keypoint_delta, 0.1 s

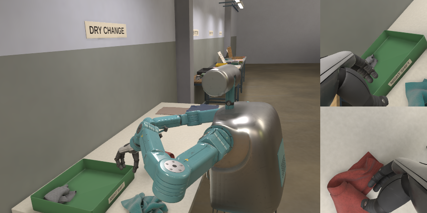R -39 670 1390, 28 66 70, -25 75 -61, 28, tips 15 25 124, 21 67 125, 4 68 125. L -158 517 943, -7 100 5, 85 8 -52, 43, tips 15 -18 124, 21 -75 125, 4 -76 126. Base. Camera 1539, -1 26 96, 100 5 0

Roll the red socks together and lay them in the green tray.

R502474507496525486488522472t500499500i500500500m500500500 L500500500504501498497500502t500500500m500501499
